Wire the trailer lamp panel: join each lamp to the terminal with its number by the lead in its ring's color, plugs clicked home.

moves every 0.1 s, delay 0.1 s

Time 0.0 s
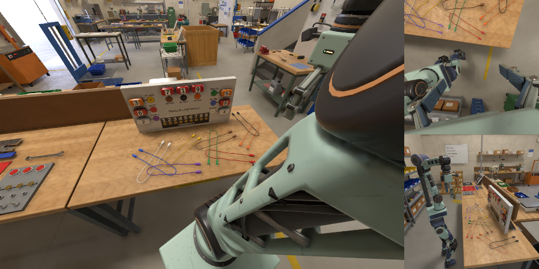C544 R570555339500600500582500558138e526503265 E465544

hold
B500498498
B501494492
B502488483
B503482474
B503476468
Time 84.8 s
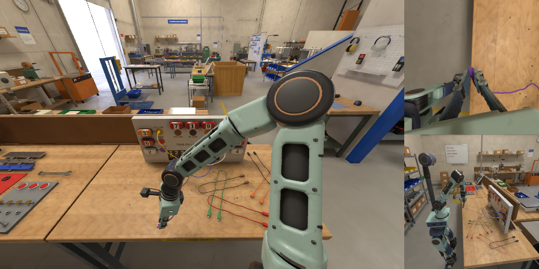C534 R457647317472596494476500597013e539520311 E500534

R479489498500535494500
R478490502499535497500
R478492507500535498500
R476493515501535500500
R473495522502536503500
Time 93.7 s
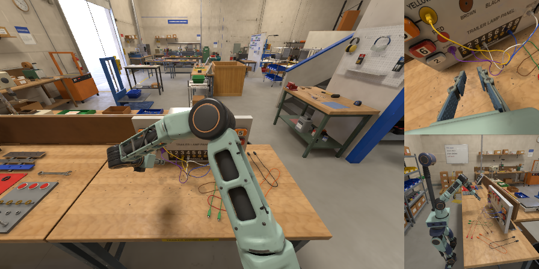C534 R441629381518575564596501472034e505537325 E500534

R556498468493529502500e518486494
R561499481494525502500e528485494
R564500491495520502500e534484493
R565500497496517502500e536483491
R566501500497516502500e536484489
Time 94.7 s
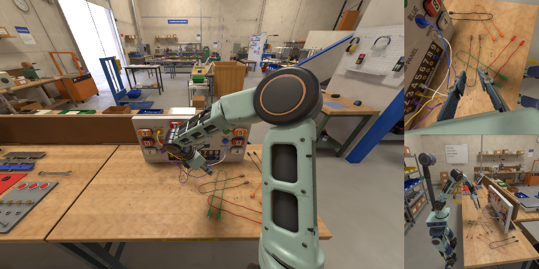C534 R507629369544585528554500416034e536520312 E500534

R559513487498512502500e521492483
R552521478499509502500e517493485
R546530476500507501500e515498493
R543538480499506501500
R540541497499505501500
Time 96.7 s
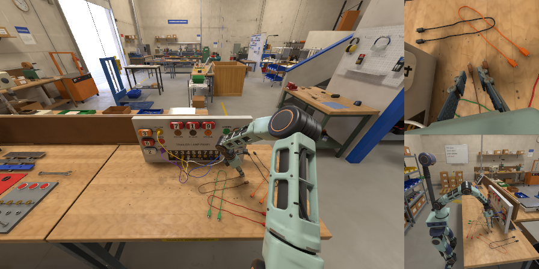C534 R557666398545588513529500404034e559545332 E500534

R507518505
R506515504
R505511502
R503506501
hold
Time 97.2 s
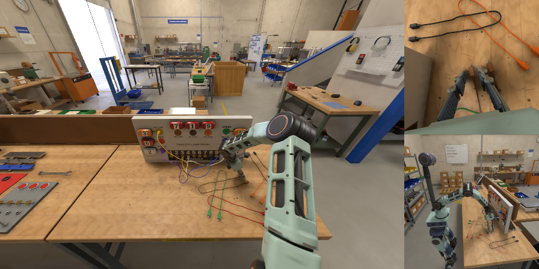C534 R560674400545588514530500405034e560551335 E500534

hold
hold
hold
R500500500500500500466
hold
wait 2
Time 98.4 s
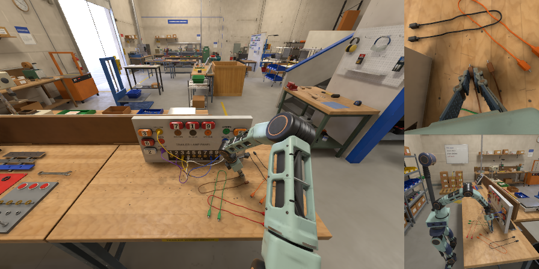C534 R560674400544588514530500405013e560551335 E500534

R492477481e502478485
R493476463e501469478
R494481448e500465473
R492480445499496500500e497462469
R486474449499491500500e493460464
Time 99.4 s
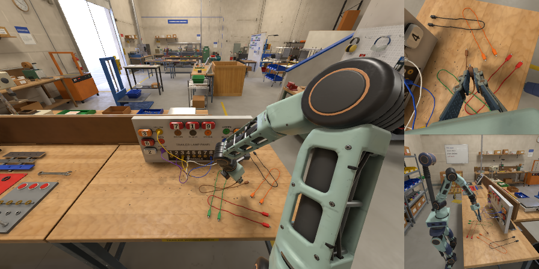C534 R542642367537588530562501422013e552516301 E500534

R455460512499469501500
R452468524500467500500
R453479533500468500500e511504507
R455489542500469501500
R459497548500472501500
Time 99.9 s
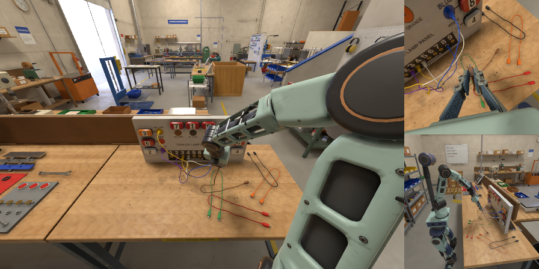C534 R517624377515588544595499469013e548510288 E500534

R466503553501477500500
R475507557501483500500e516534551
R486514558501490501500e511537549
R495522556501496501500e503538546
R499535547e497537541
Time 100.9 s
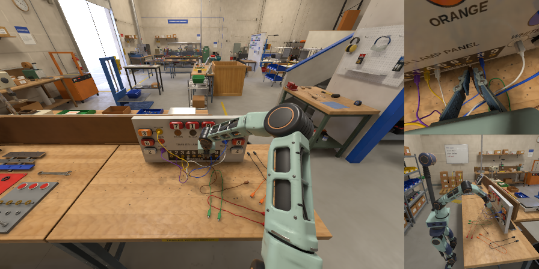C534 R503654419499588547600500501013e555544332 E500534

R500517500e497508506
R501506500e499503502
Re500501500
hold
R500500500
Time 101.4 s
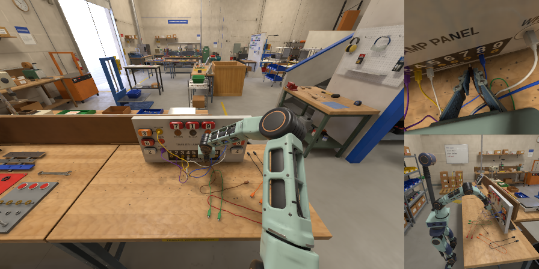C534 R503660419499588547600500501013e554548335 E500534

hold
hold
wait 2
R499500503501500500500
R499499507
R499500508501500499500
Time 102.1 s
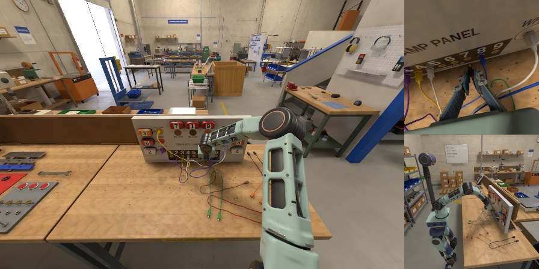C534 R503660420499588548600500501013e554548335 E500534

R499500508
R499500508501500500500
R500500508
R500500508
R500500508
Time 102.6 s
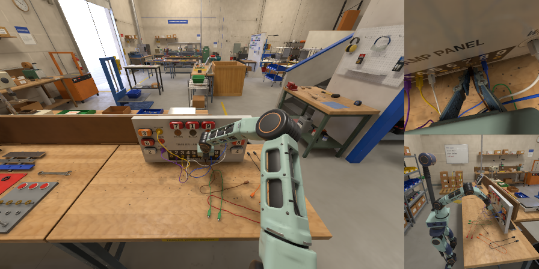C534 R502660424500588548600500501013e552550337 E500534

R500500512
R500500515
R501501516
R501501513
R501501514
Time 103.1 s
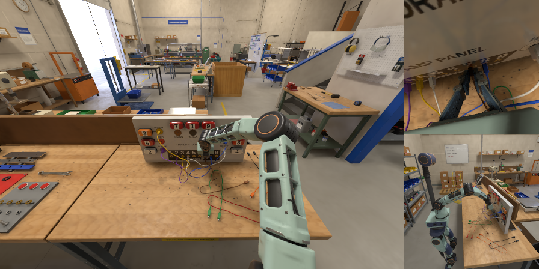C534 R502660427500588547600500501013e552553339 E500534

hold
hold
R501501509
R501501505
R501501502
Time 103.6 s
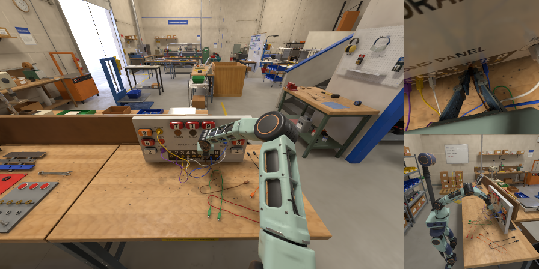C534 R502660427500588547600500501013e552552338 E500534

R501501500e503498499
R501501499
hold
hold
R501501500500500500521
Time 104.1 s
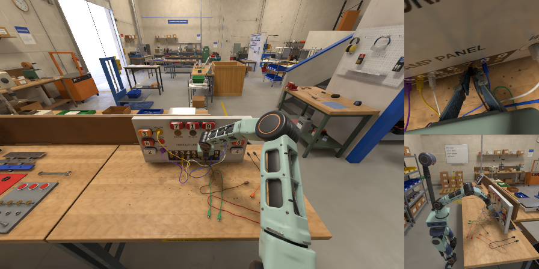C534 R503660426499587549600500501013e553552337 E500534

hold
hold
hold
hold
hold
R499492497
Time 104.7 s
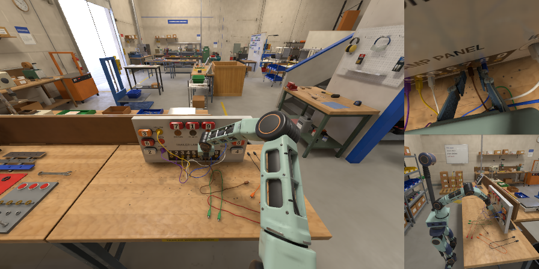C534 R503661426499587549600500501034e553552337 E500534

R499479491
R500464485
R500452480e508469475
R500448475e509466470
R500452468e507464466
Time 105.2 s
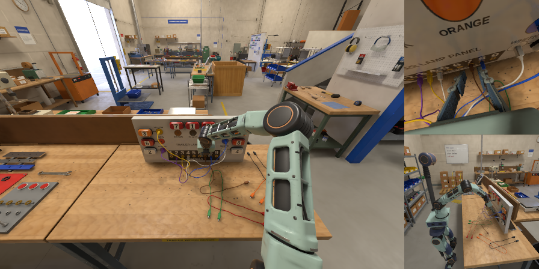C534 R503646420499587549600500501034e555541330 E500534

R500463458e504464462
R500477448e500464459
R500489442e496466457
R500497440499499500500e493470457
R501503443499492500500e498476458
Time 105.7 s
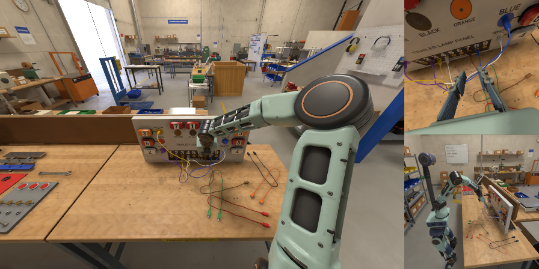C534 R503629396499587550600500502034e556521308 E500534

R501507451498481500500
R502511462498472500500
R501512477498467501500e548515494
R500512487498465501500e570535509
R501512491499465501500e576550514
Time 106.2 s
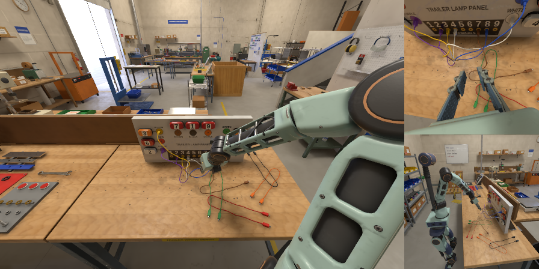C534 R504633372482588545592499539034e565516293 E500534

R501512490499464500500e572561515
R500511489500465500500e560565514
R500511490500465500500
R501512490500465500500
R501512489499465500500
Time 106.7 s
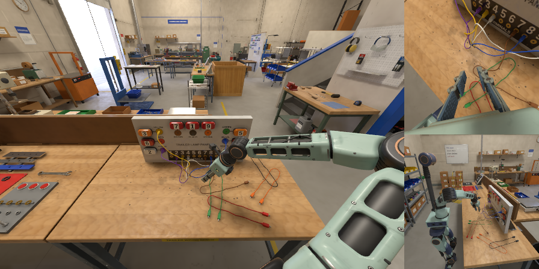C534 R505638367458588524549500587034e599547300 E500534

R502511489499465500500e513549518
R502511489500464500500e505543520
R502511490501465500500e498534521
R502511490500465499500e493528523
R503511490500466499500
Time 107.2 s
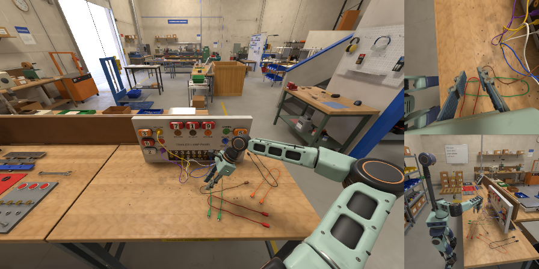C534 R506645361453588490478500598034e604576312 E500534

R503511490500466500500
R503510489500465500500
R503510490500465500500e481513524
R503511490501465499500e479513524
R503515489501467499500
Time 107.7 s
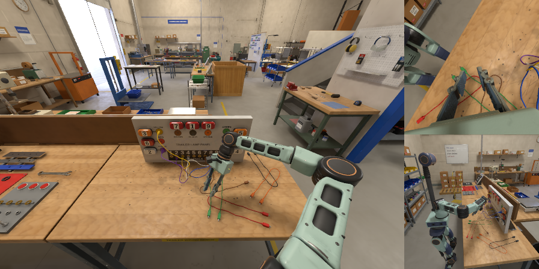C534 R508650355467588465427500568034e597583323 E500534

R503522487500468500500
R502526487500474500500
R500525490500486500500
R499519493500495500500
hold
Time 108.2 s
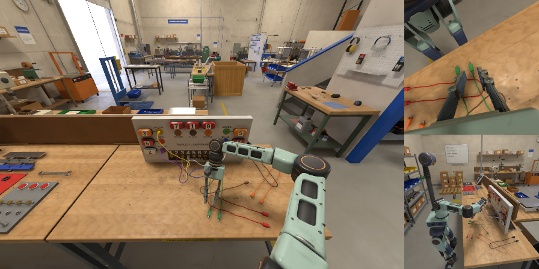C534 R509662349488588454403500525034e588589331 E500534

hold
hold
R500500500
hold
hold
R500506497e503506498
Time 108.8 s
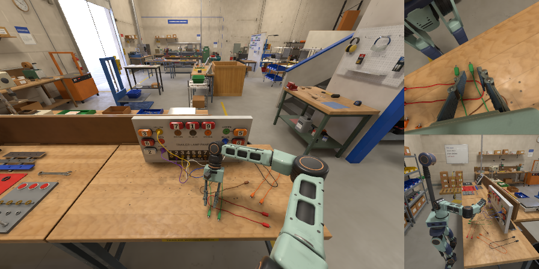C534 R509664349489588454403500524034e588590331 E500534

R499513494501501500500e503509498
R499517492e504510499
R499517492
R499514493
R499510495
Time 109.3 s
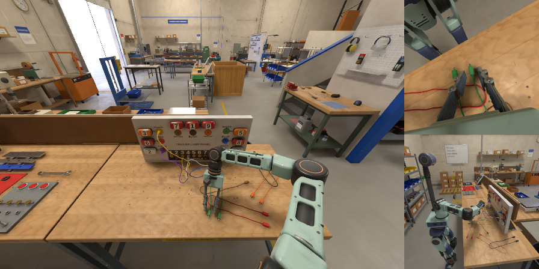C534 R508671345488589455403500525034e589593331 E500534

R499506497
hold
hold
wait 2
R500500500500500500466
hold
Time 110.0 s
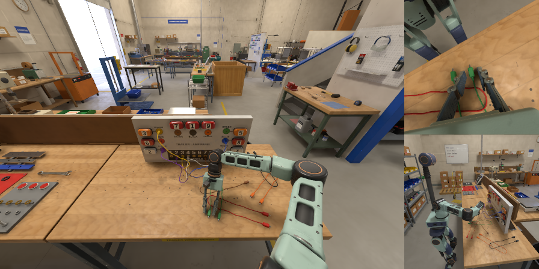C534 R508673344488589455403500525034e589595330 E500534

hold
hold
hold
hold
hold
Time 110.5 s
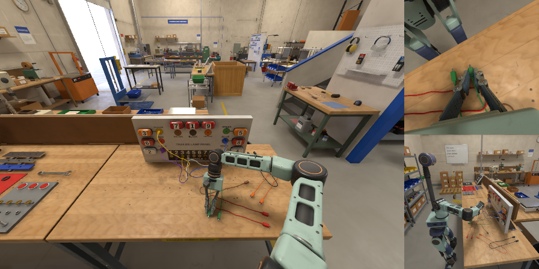C534 R508673344488589455403500525013e589595330 E500534

hold
R500485506501503500500
R500471512502508499500
R497467517505518497500e508476492
R492471520508528496500e510476489
R490476521510533494500e508472489
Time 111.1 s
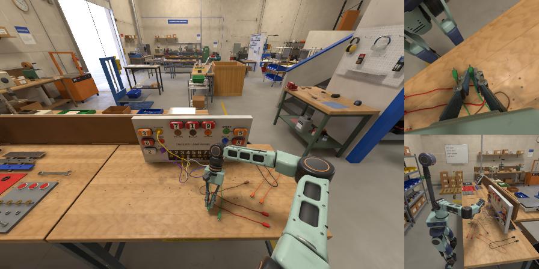C534 R507664349484591461408500539013e591588329 E500534

R490482519509533493500e502469492
R490484519508534492500e496466495
R490484518507534491500e489465499
R490484519505535491500e483465502
R489484519503535493500e480467503
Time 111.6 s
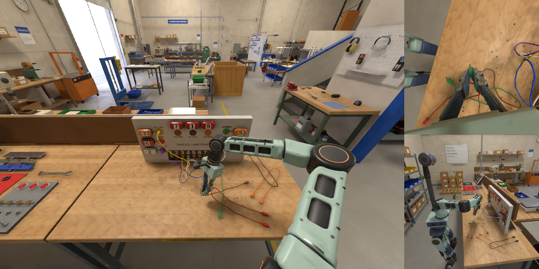C534 R502653359481598488449500586013e590571325 E500534

R490483519502535495500e479471503
R490482519501535496500e480474502
R490483519501535498500e482478501
R489483519501536500500e484480499
R489483518501536503500e488482497
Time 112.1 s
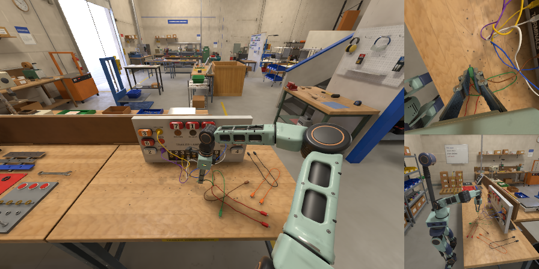C534 R496644369487599502513500599013e580555327 E500534

R490483519503535505500e491481494
R490483518505535506500e492478490
R490483518507535507500e491476488
R490483518509534508500
R490483519510534507500
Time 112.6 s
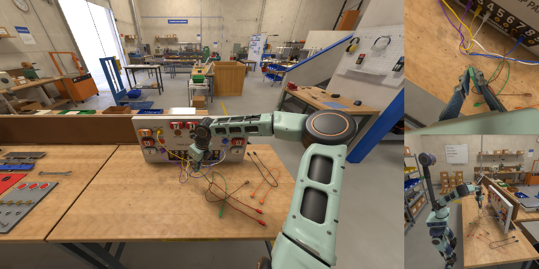C534 R490634379484597517572499570013e574544323 E500534

R491483518511533506500
R491484521511532504500e465472489
R492488533511530503500e462486503
R493496546509526502500e463502517
R496508554506516501500e474518528
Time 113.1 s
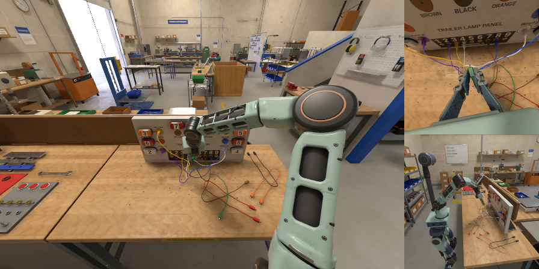C534 R484626392493589544599500515013e557529318 E500534

R499519555e484531533
R501534547e489535532
R501547535501500500500e491536529
R500556519e492533524
R501559507e493530519
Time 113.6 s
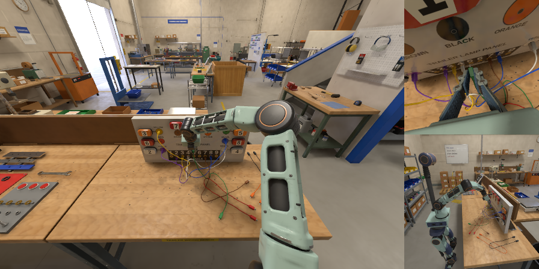C534 R483639418500587548600500500013e547545334 E500534

R501547500e495522513
R501533498e497516509
R501518499e499510505
hold
hold
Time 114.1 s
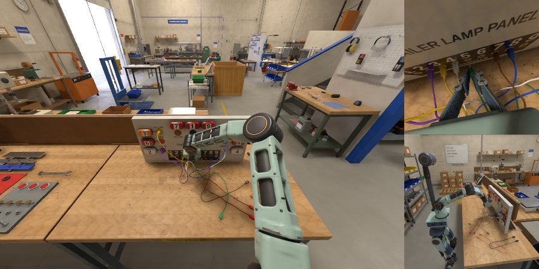C534 R483661420500587549600500500013e545555341 E500534

hold
hold
hold
hold
hold
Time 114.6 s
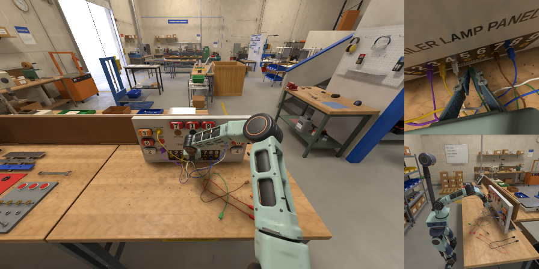C534 R483661420499587549600500501013e545556341 E500534

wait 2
R499499505
R498499510501500500500
R498500510
R499500509
R500500507
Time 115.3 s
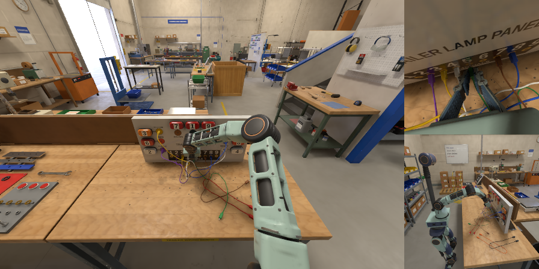C534 R483660423500587550600500500013e544557342 E500534

R500500508
R500500511
R500500514
R500501514502500500500
R500501514
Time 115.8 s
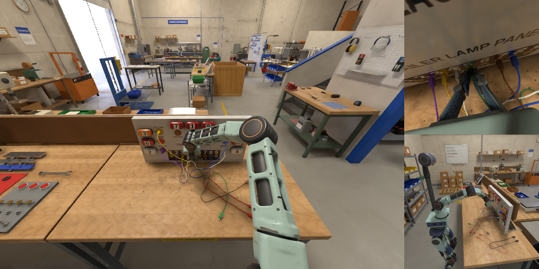C534 R482660427500587549600500500013e542559343 E500534

hold
hold
R500501509
R500501505
R500501502
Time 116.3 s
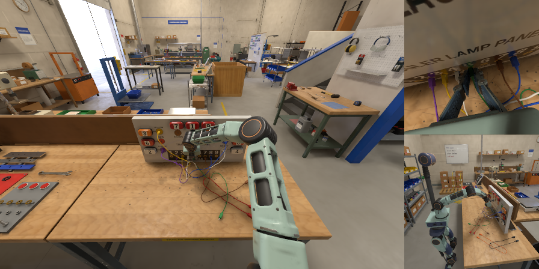C534 R482660426500587549600500500013e542559343 E500534

R500501500
R500501499
hold
hold
R500500500500501500521
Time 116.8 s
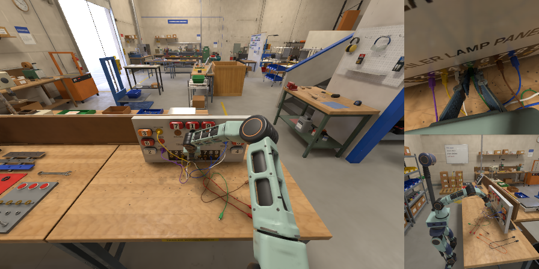C534 R482660426500586550600500501013e543558342 E500534

hold
R500500500500500500500
hold
hold
hold
R500492497e504496498
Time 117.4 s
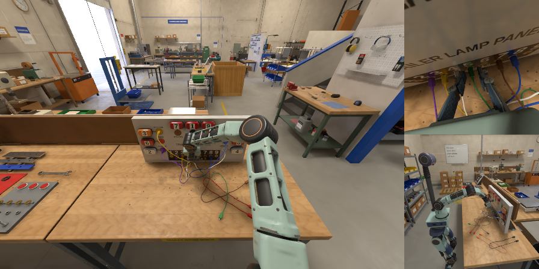C534 R483661426500586550600500500034e542558342 E500534

R500478491e507486493
R500463484e508475486
R500450480e509467480
R500447473e510463475
R500451465
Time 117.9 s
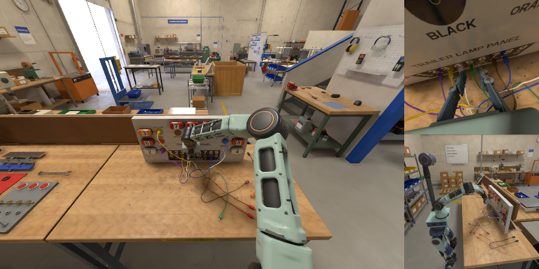C534 R483646419500586551600500500034e546548336 E500534

R500464455
R500480446499501500500e506466468
R500491440498500500500e505470468
R502498438498498500500e505473468
R505504440495491500500e513478469
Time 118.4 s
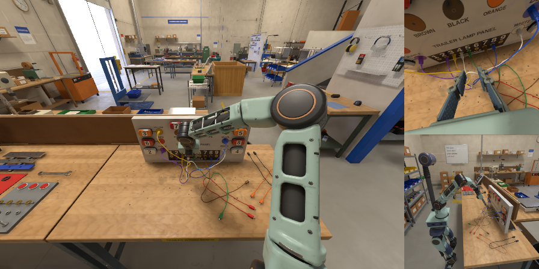C534 R483629394499586551600500501034e550528319 E500534

R511508443491481499500e528489473
R517511452487473497500e543504484
R519513462486469496500e552520497
R518513471486467496500e551531507
R519514472486466494500e545535510
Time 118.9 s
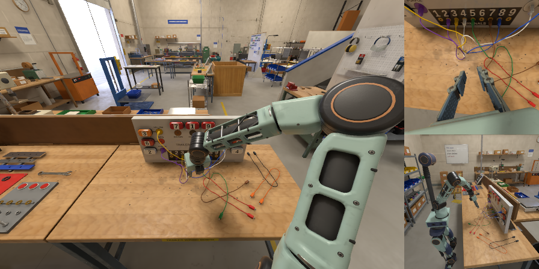C534 R489633366488593535593499537034e566525308 E500534

R520513473489466493500e535533510
R520513474492465493500e528529508
R521513477494465494500e525526505
R521513481496465496500e524526501
R521513485498465499500e527528497
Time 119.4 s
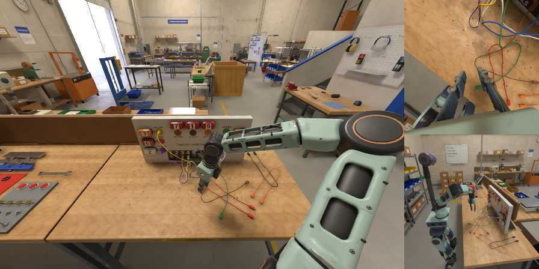C534 R501640352486599509551500586034e586542311 E500534

R521513488500464502500e531531492
R521512492500464505500e533536490
R521512495499465508500e534544488
R520512498498466511500e530549489
R518512500496467513500e524551493
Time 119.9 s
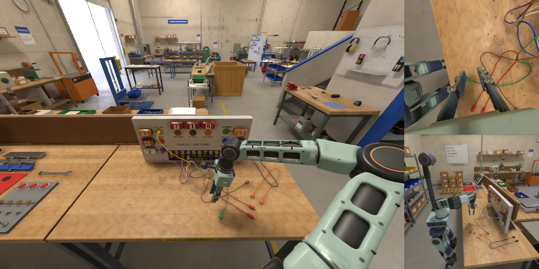C534 R513647347478598496487501599034e603561307 E500534

R518512502494467514500e515550500
R519512503493468513500e505542507
R518515502492468512500e496539516
R516521499490469510500e489536523
R511525496491475507500
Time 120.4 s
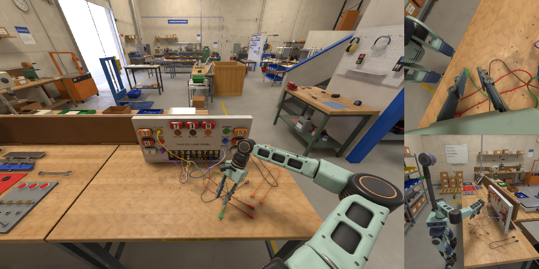C534 R523653348465588468432500573034e609586308 E500534

R504526494495485504500
R499519494499494501500
R499509497
hold
hold
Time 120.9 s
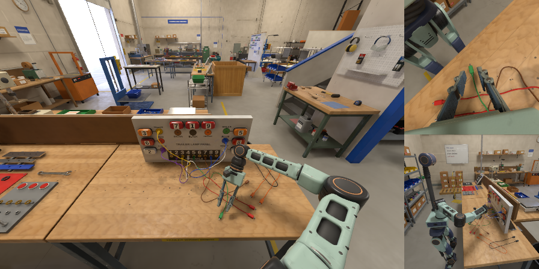C534 R526664345469582451416500554034e605596314 E500534

R500500500
hold
hold
R499506498
R498513495500499500500
R497517492e500512499
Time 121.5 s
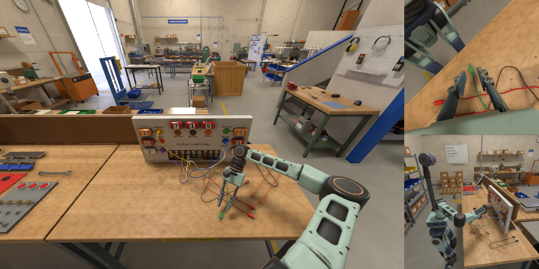C534 R526665345469582452416500554034e605596314 E500534

R496517492
R496514493
R497509495
R498505497
hold
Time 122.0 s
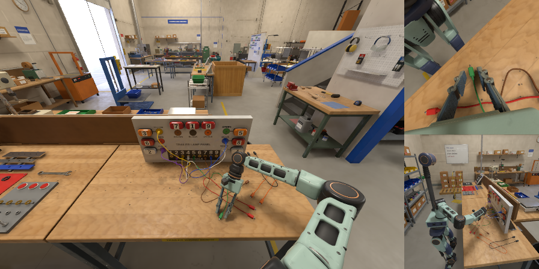C534 R524673341469582451416500553034e606601313 E500534

hold
hold
hold
R500500500500500500466
hold
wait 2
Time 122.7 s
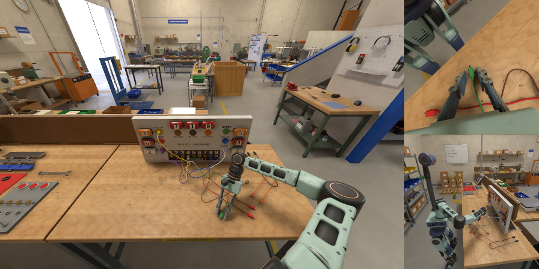C534 R524673341469582452416500554025e606601313 E500534

hold
hold
hold
hold
R503485504501503499500
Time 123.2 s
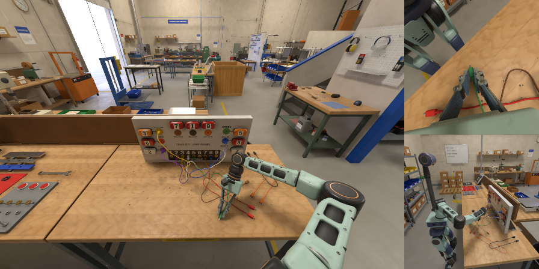C534 R524673341469582452416500554013e606601313 E500534

R505470509503507498500e506480493
R506463513506516495500
R506464517509526492500e515466475
R506468517510532489500e513461473
R505474515508532488500e506458479
